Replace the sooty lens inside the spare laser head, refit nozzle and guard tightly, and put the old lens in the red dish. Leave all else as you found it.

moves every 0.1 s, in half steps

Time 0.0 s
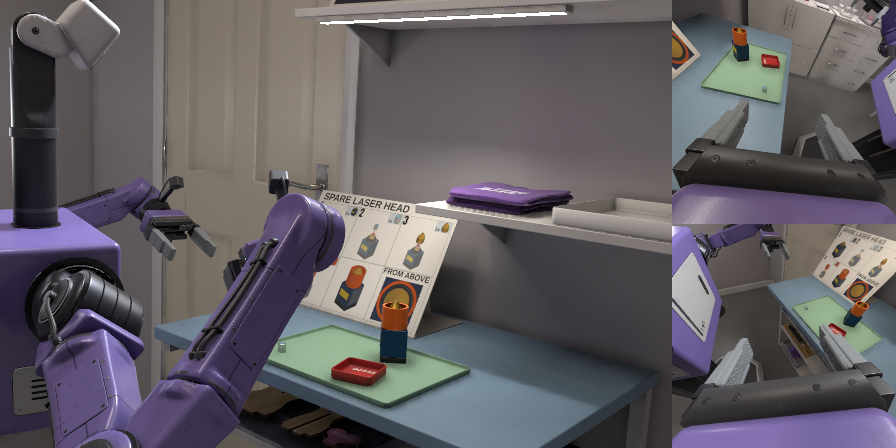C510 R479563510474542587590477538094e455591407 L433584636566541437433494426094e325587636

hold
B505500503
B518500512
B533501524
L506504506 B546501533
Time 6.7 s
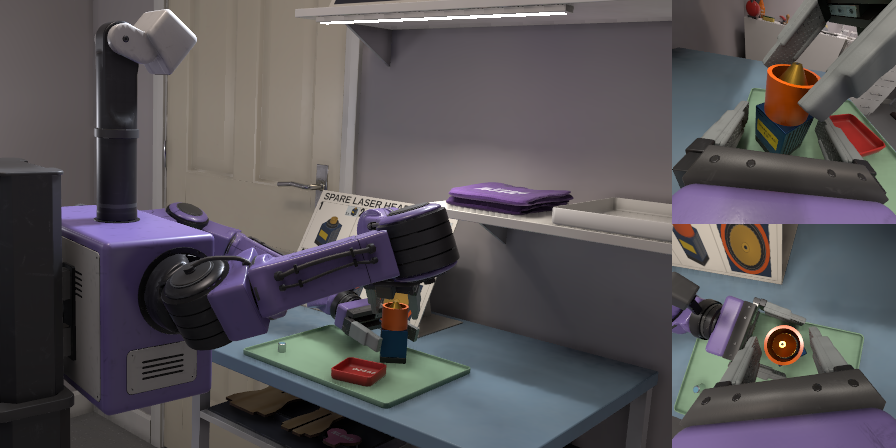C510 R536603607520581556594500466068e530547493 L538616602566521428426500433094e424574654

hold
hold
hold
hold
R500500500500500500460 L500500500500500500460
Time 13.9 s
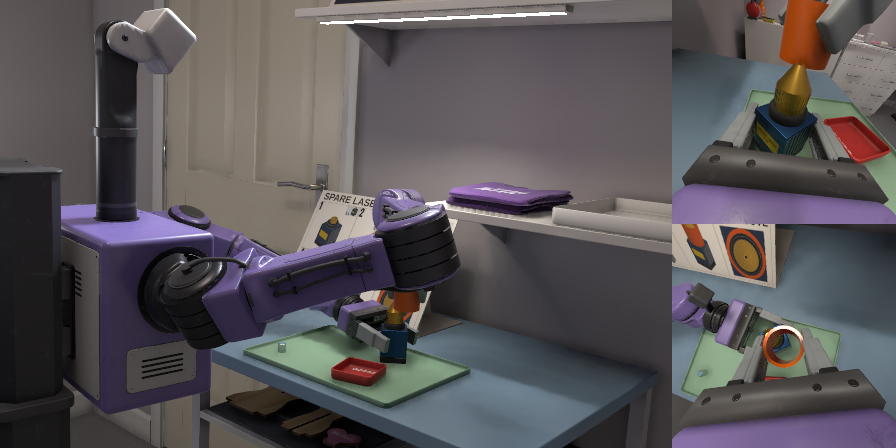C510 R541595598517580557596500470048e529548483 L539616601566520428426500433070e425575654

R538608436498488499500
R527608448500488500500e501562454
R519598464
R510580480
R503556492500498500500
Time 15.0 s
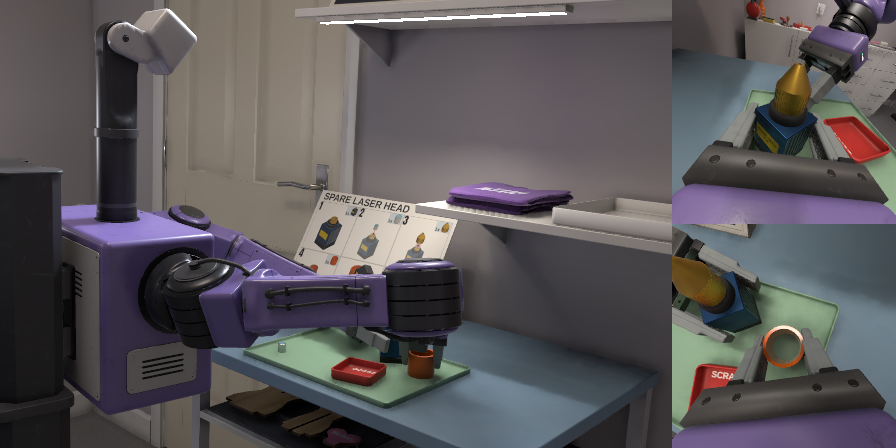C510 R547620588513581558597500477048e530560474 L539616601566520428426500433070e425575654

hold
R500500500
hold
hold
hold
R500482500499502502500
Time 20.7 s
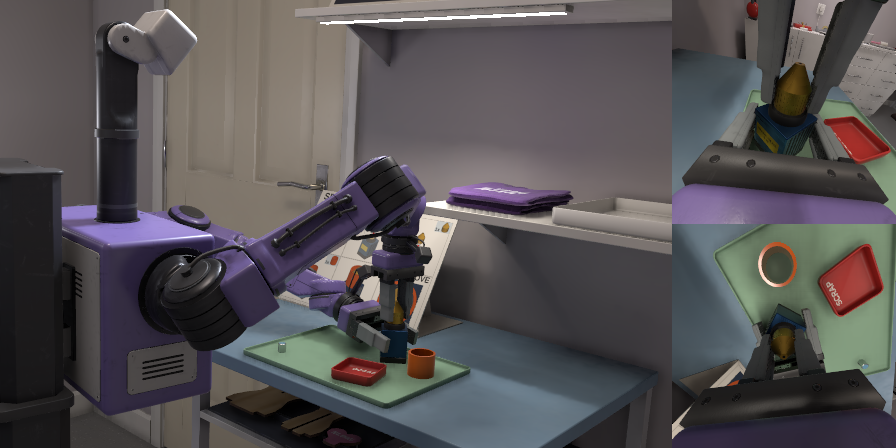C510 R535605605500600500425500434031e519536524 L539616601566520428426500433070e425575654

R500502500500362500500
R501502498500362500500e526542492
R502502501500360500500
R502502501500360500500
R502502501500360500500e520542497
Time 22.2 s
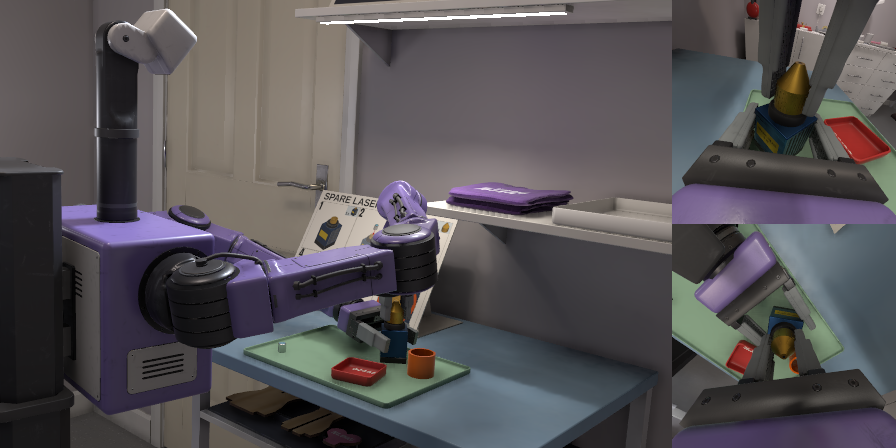C510 R535605605500600500594500533031e529559522 L539616601566520428426500433070e425575654

hold
hold
hold
R500500500500506500513
R500500500500518500500
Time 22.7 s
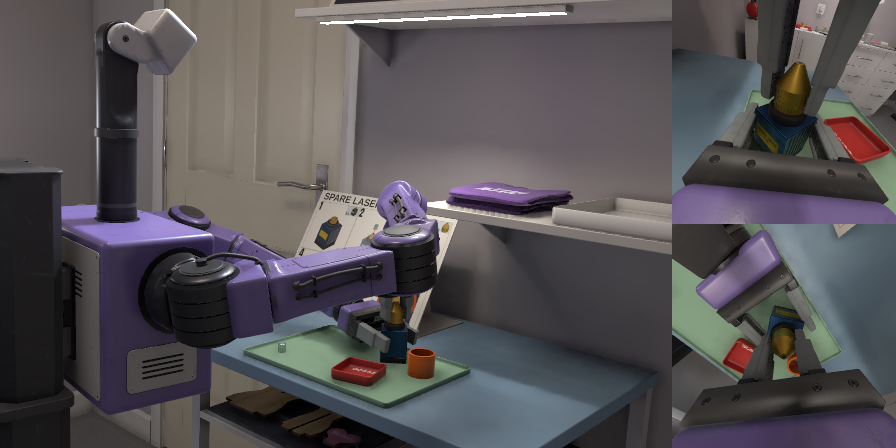C510 R535605605500600500594500535044e529559522 L539616601566520428426500433070e425575654

R499500502500554500500
R499498502500592500500e496478499
R500500500500620500500
R500498500500632500500
R500500500500636500500e490462497
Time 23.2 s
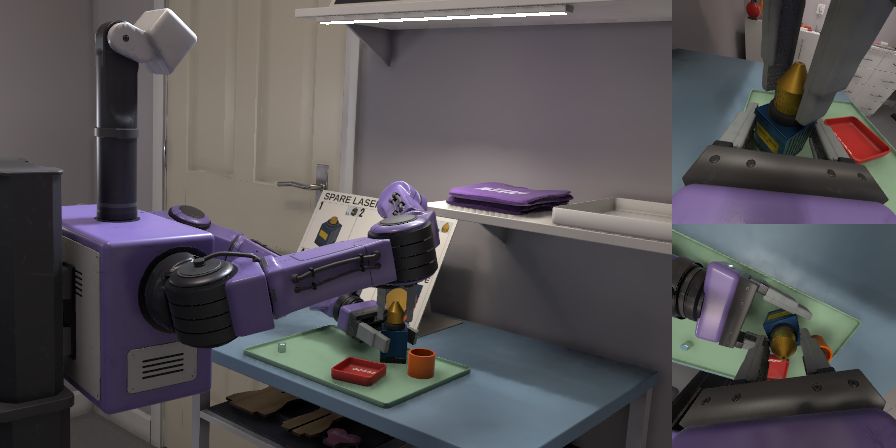C510 R535605605500600500597500476044e528554522 L539616601566520428426500433070e425575654

R500498500500638500500
R500500500500638500500
R500498500500638500500e486462502
R500500500500638500500
R501500498500638500500
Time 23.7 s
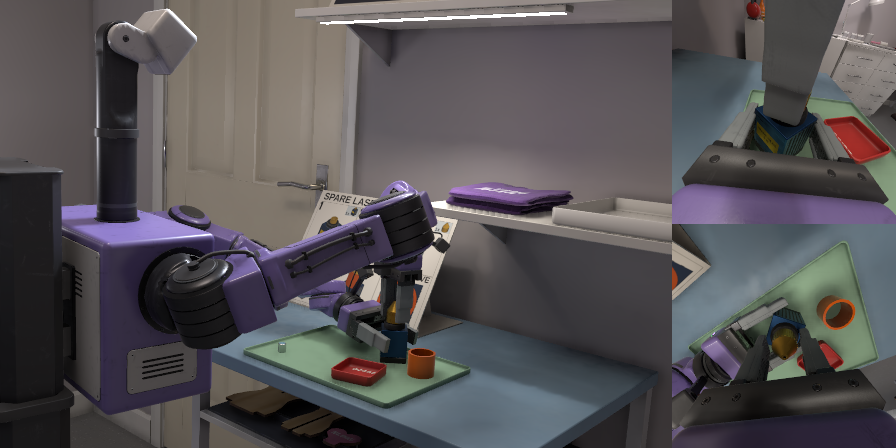C510 R535605605500600500536500407044e525546522 L539616601566520428426500433070e425575654

R500500500500638500500e481462506
R500498500500638500500
R500498500500638500500
R501498498500638500500e476462510
R500500500500638500500
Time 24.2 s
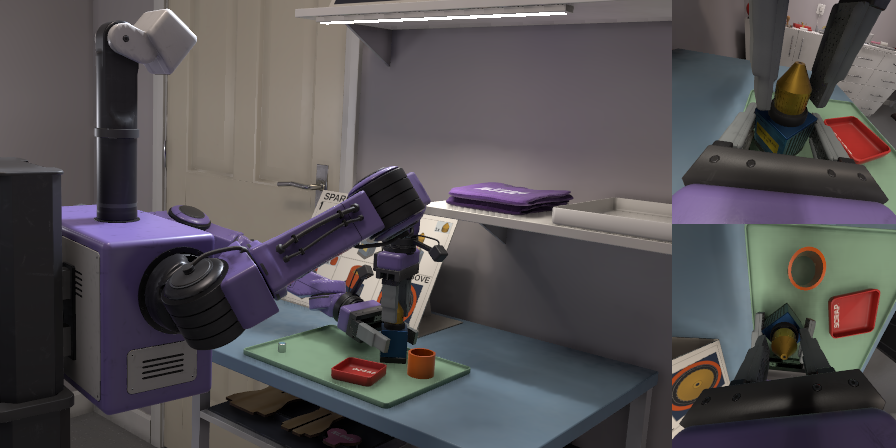C510 R535605606500600500443500418044e521538524 L539616601566520428426500433070e425575654

R501500498500638500500e473466513
R500500500500638500500
R500500500500638500500
R500498500500638500500e467468518
R501498498500638500500
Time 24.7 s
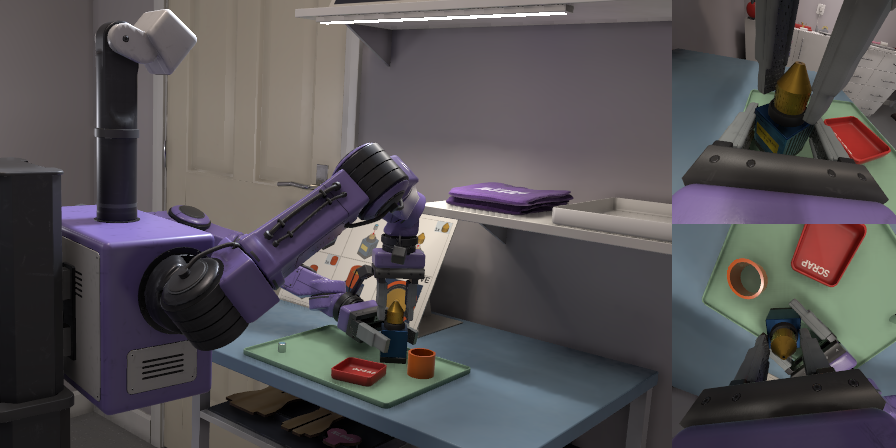C510 R535605606500600500400500501044e514531527 L539616601566520428426500433070e425575654

R501498498500638500500
R501500498500638500500
R500500500500638500500e462474522
R500500500500632500500
R500500500500596500500
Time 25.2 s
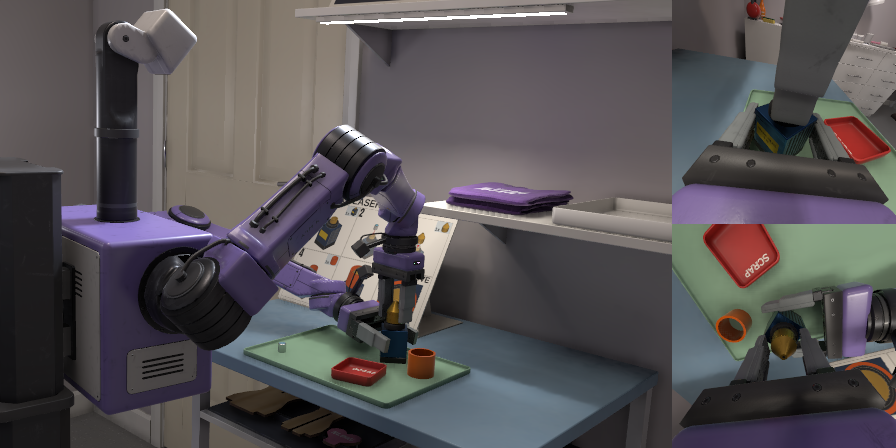C510 R535605605500600500444500583044e506525531 L539616601566520428426500433070e425575654

hold
hold
hold
hold
hold
R500498500500494500460
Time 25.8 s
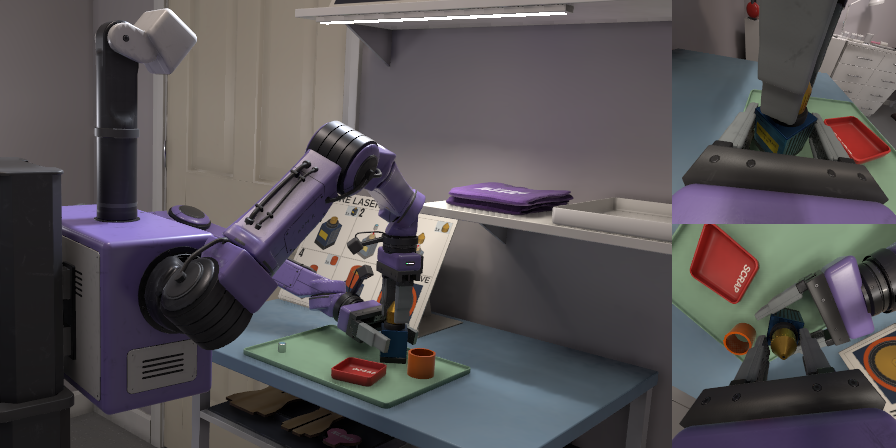C510 R535605605500600500464500593044e504524532 L539616601566520428426500433070e425575654

R500500500500482500460
R501500498500446500464
R500500500500408500500
R500500500500380500500e539524476
R500500500500368500500
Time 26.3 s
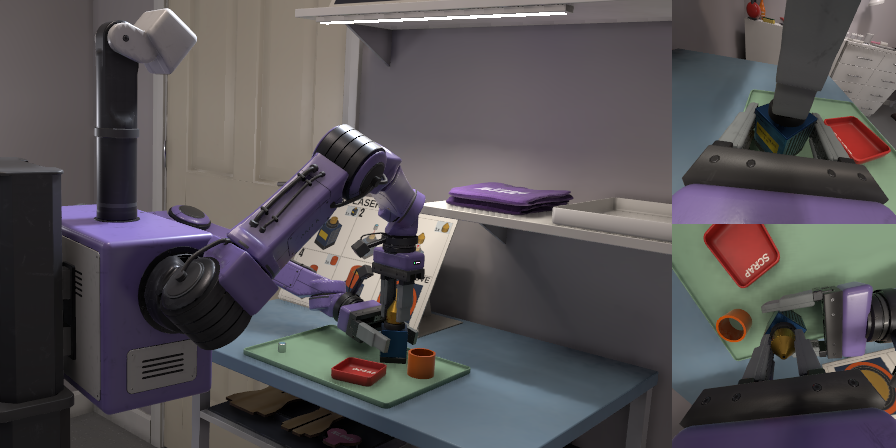C510 R535605605500600500429500571031e508526530 L539616601566520428426500433070e425575654

R500500500500364500500
R501500498500362500500
R500500500500362500500e538536481
R501500498500362500500
R501500498500362500500
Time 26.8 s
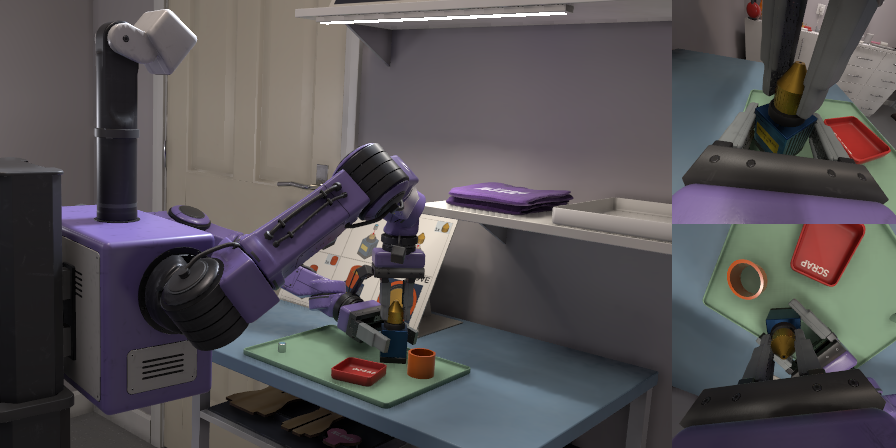C510 R535605605500600500402500482031e516532526 L539616601566520428426500433070e425575654

R500500500500362500500
R500500500500362500500e531540488
R500500500500362500500
R500500500500362500500
R500500500500362500500e525542493
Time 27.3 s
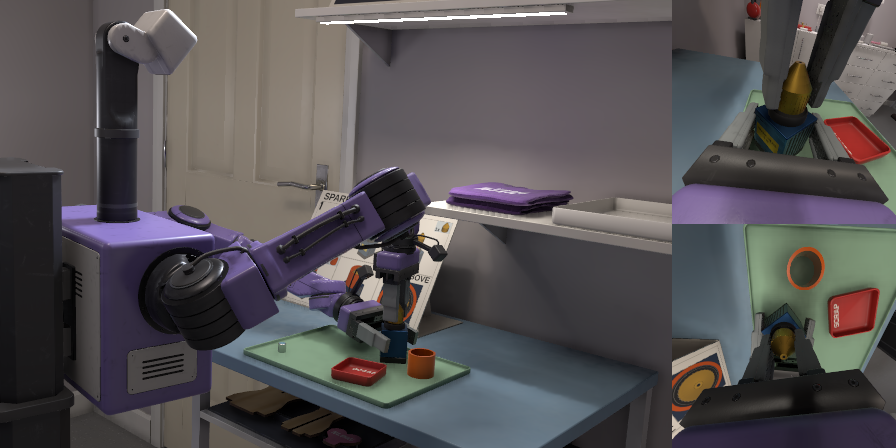C510 R535605605500600500459500409031e522540523 L539616601566520428426500433070e425575654

R502500501500362500500
R502500501500362500500
R502500501500362500500e520544497
R500500500500362500500
R500500500500362500500
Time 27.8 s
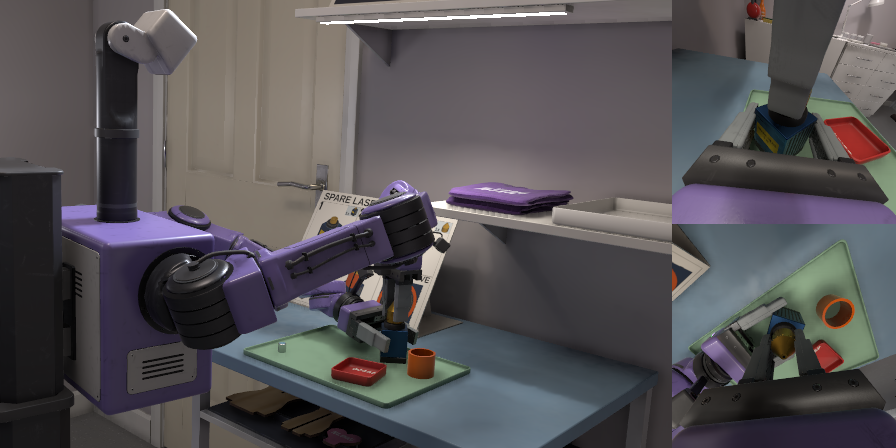C510 R535605605500600500552500415031e526548522 L539616601566520428426500433070e425575654

R500500500500362500500
R500500500500362500500e512540501
R500500500500362500500
R500500500500362500500
R500502500500370500500e508540503
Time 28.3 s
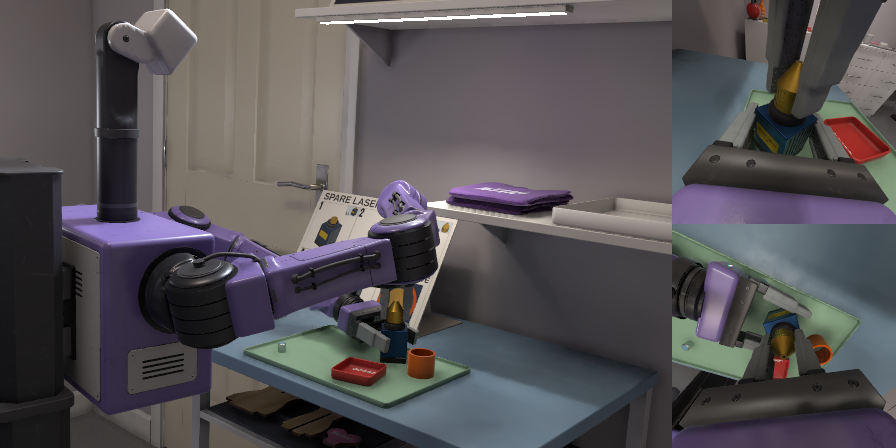C510 R535605605500600500600500494031e528556522 L539616601566520428426500433070e425575654

R500502500500404500500
hold
hold
R500502500500494500500
hold
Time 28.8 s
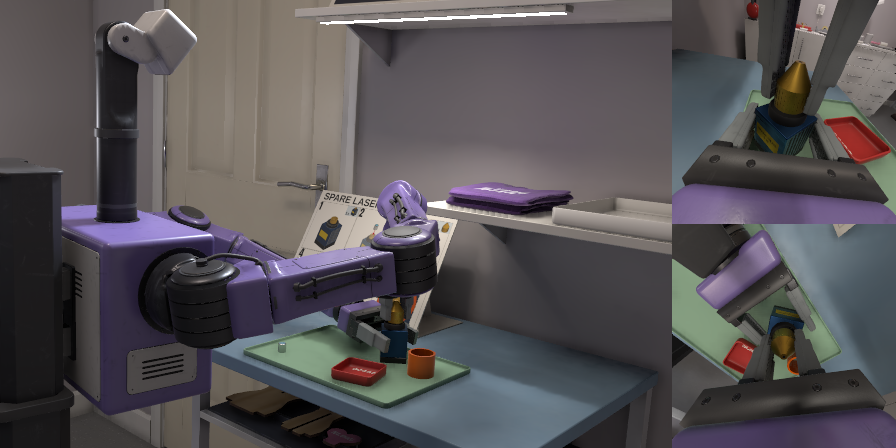C510 R535605605500600500593500536031e529560522 L539616601566520428426500433070e425575654

hold
hold
R500500500500506500513
R500500500500518500500
R500500500500554500500
R499498502500592500500e494472501
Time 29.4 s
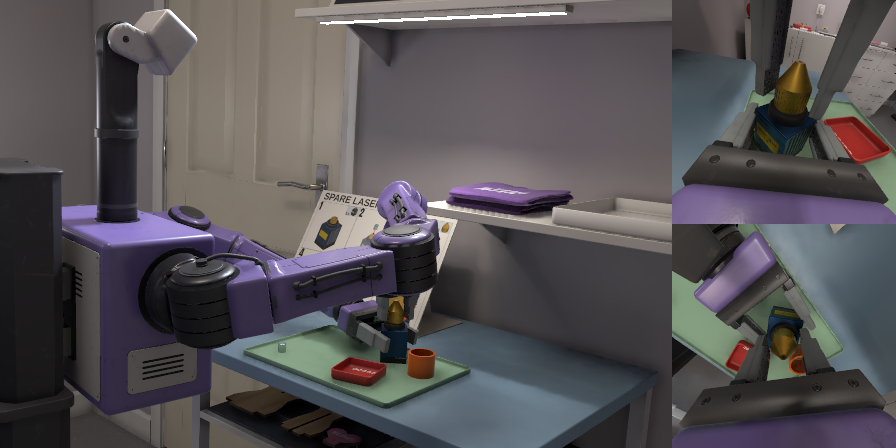C510 R535605605500600500596500527044e529559522 L539616601566520428426500433070e425575654

R500498500500620500500
R500498500500632500500e491462499
R500500500500636500500
R500500500500638500500e488462499
R500500500500638500500
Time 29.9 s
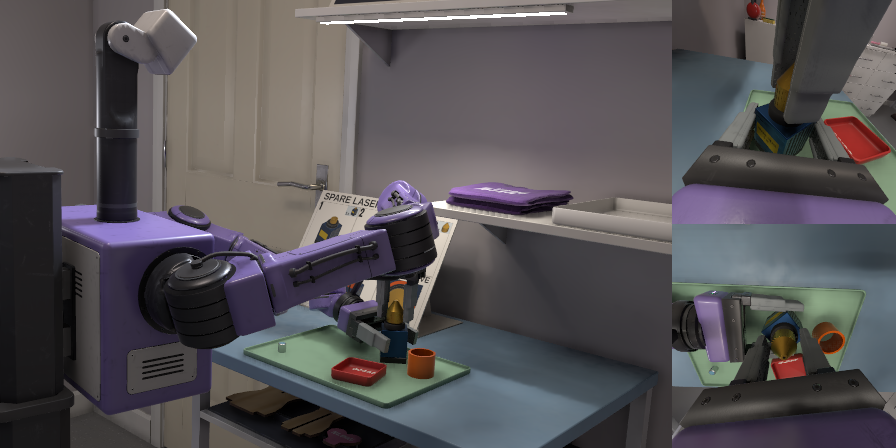C510 R535605605500600500581500442044e527551522 L539616601566520428426500433070e425575654

R500500500500638500500e486464502
R500498500500638500500
R500498500500638500500e484464506
R500498500500638500500
R500500500500638500500
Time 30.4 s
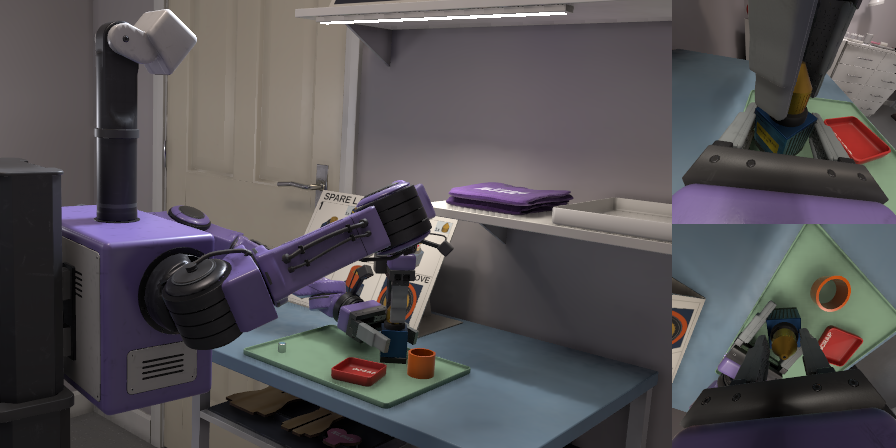C510 R535605606500600500498500400044e524543523 L539616601566520428426500433070e425575654

R501500498498638499500e477462508
R501500498500638500500
R501500498500638500500
R500498500500638500500e472464512
R500498500500638500500
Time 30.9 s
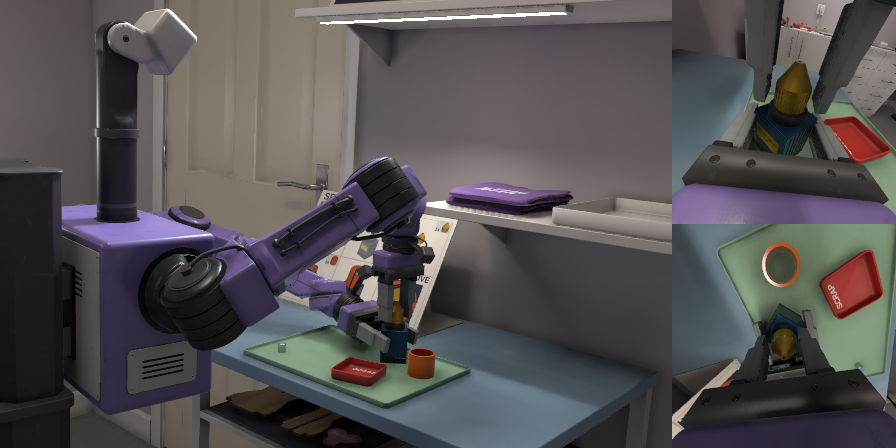C510 R535605605500600500416500445044e518535524 L539616601566520428426500433070e425575654

R500498500500638500500
R501500498500638500500e467466515
R501500498500638500500
R500500500500638500500
R500498500500638500500e463472520
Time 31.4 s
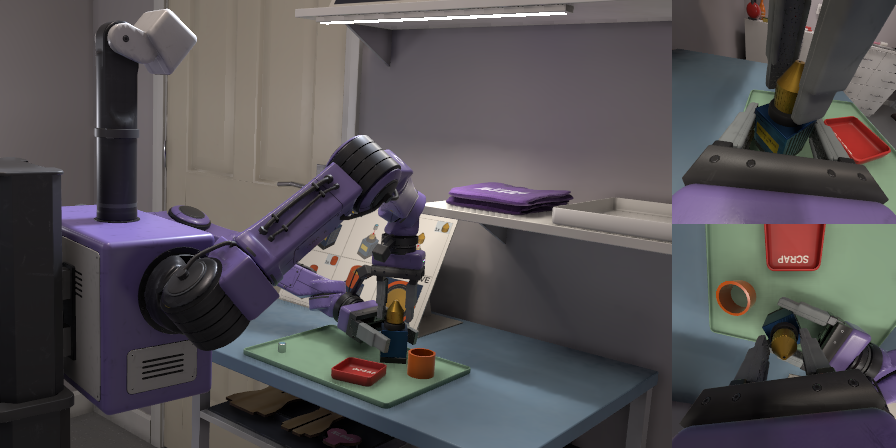C510 R535605605500600500404500529044e511528528 L539616601566520428426500433070e425575654

R500498500500638500500
R500500500500632500500
R501500498500596500500
R501498498500554500500
hold
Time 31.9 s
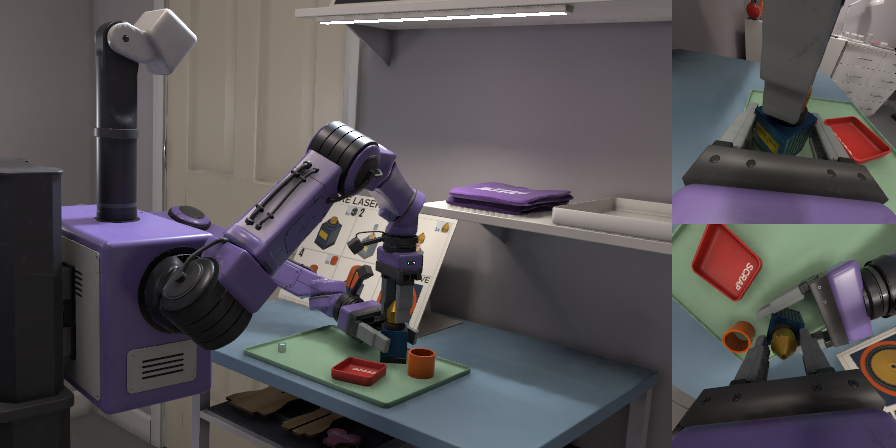C510 R535605605500600500462500592044e504524532 L539616601566520428426500433070e425575654

R500500500
hold
hold
R500500500500494500460
R500500500500482500460
R500500500500446500464
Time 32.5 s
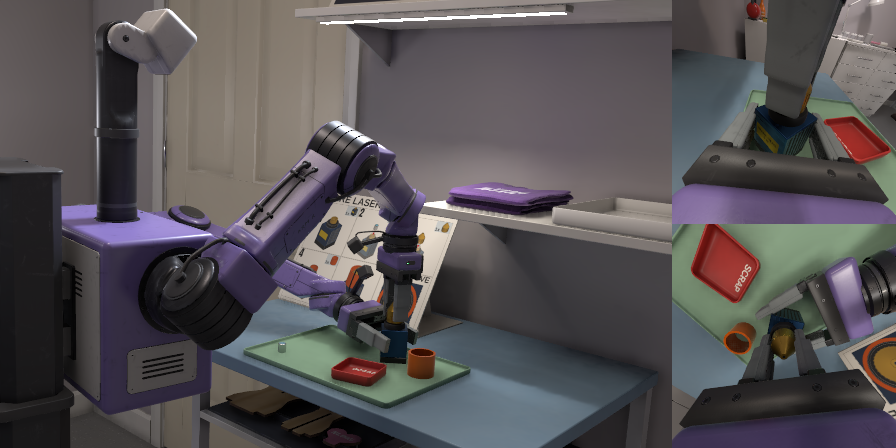C510 R535605605500600500461500592031e505524532 L539616601566520428426500433070e425575654

R500500500500408500500e531518481
R500500500500380500500
R500500500500368500500
R500500500500364500500
R500500500500362500500e541534478
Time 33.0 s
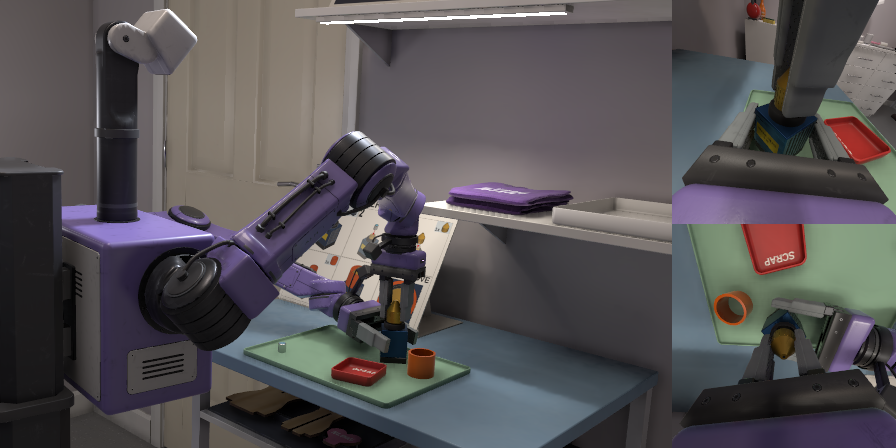C510 R535605605500600500408500540031e511528528 L539616601566520428426500433070e425575654

R500500500500362500500
R500500500500362500500
R500500500500362500500
R500500500500362500500e533538485
R500500500500362500500
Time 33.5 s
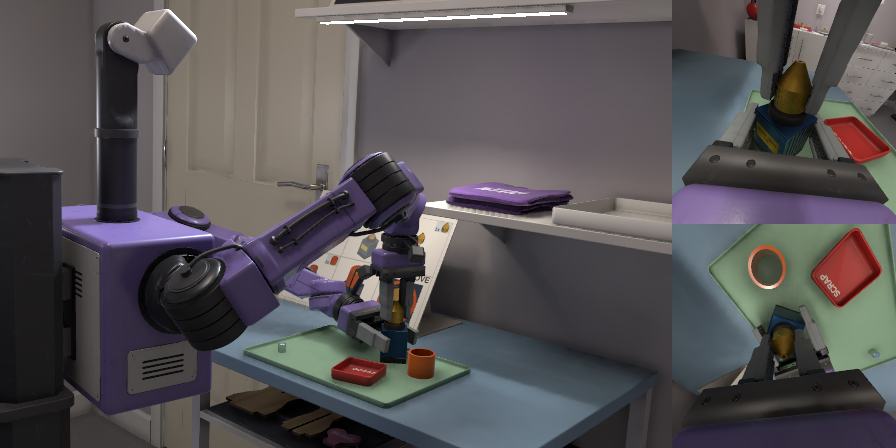C510 R535605605500600500415500447031e518535525 L539616601566520428426500433070e425575654

R500500500500362500500
R500500500500362500500e527542490
R500500500500362500500
R500500500500362500500
R500500500500362500500
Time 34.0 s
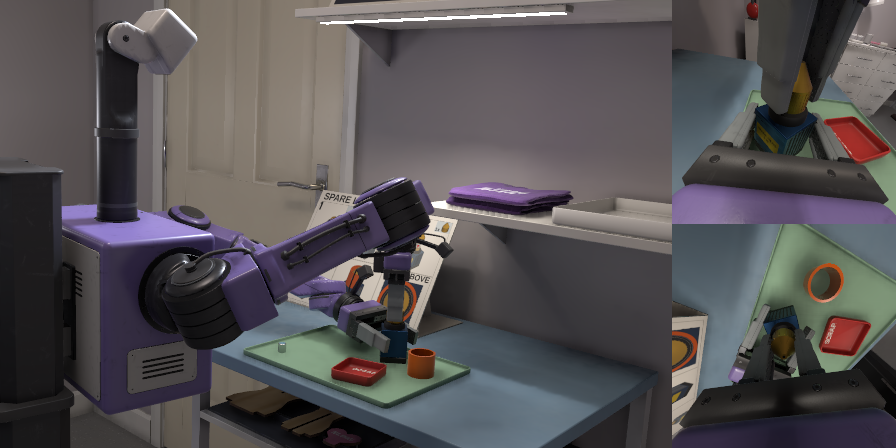C510 R535605605500600500496500400031e524543522 L539616601566520428426500433070e425575654

R500500500500362500500e518542496
R502500501500362500500
R502500501500362500500
R502500501500362500500e514542501
R500500500500362500500
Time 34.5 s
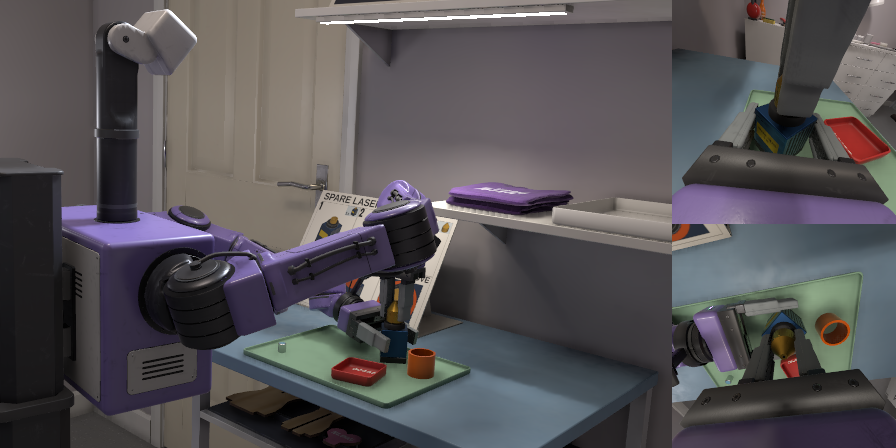C510 R535605605500600500580500440031e527551522 L539616601566520428426500433070e425575654

R500500500500362500500
R500502500500362500500e509542501
R500500500500368500500
R500500500500404500500
R500500500500446500500
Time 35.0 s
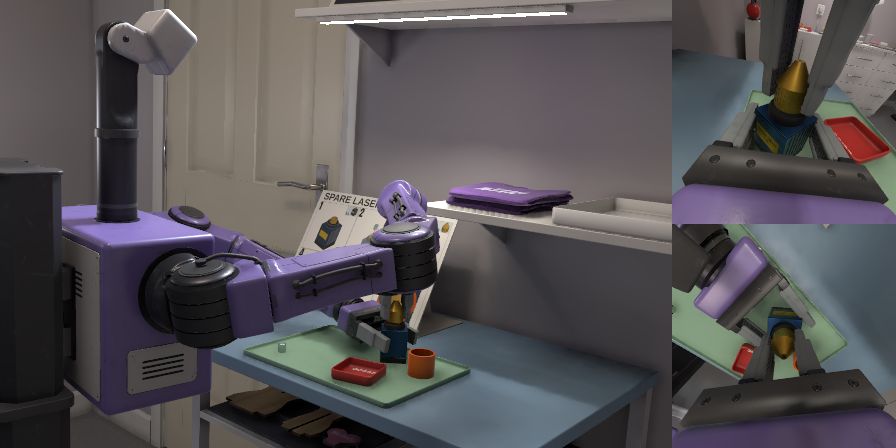C510 R535605605500600500596500527031e529559522 L539616601566520428426500433070e425575654

hold
hold
hold
hold
R500500500500506500513
